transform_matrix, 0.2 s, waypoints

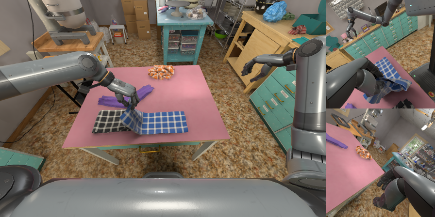R 561 -422 356, 11 5 -99, 90 42 12, 30, tips 17 23 124, 26 70 125, 6 70 125, -15 70 121. L 426 154 289, -15 -1 -99, -5 100 0, 0, tips 16 -45 120, 24 -56 125, 6 -56 123, -13 -51 121. Base. Head 0 54. Camera 123 0 696, 58 0 -81, 0 -100 0
right matrix: -0.421 0.901 0.106 0.561 0.907 0.418 0.046 -0.422 -0.002 0.115 -0.993 0.356; gripper: 0.030; thumb: 0.017 0.023 0.124; index: 0.026 0.070 0.125; middle: 0.006 0.070 0.125; ring: -0.015 0.070 0.121
left matrix: -0.987 -0.052 -0.151 0.426 -0.052 0.999 -0.006 0.154 0.151 0.002 -0.989 0.289; gripper: 0.000; thumb: 0.016 -0.045 0.120; index: 0.024 -0.056 0.125; middle: 0.006 -0.056 0.123; ring: -0.013 -0.051 0.121
base: 0.000 0.000 0.000
head: -0.001 0.949

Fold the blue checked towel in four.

right matrix: -0.414 0.904 0.106 0.561 0.910 0.411 0.052 -0.422 0.004 0.118 -0.993 0.357; index: 0.025 0.070 0.125; middle: 0.006 0.069 0.125; ring: -0.014 0.070 0.121
left matrix: -0.987 -0.052 -0.149 0.426 -0.052 0.999 -0.007 0.149 0.149 0.001 -0.989 0.288; thumb: 0.022 -0.069 0.107; index: 0.022 -0.038 0.116; middle: 0.006 -0.049 0.120
head: -0.001 0.947
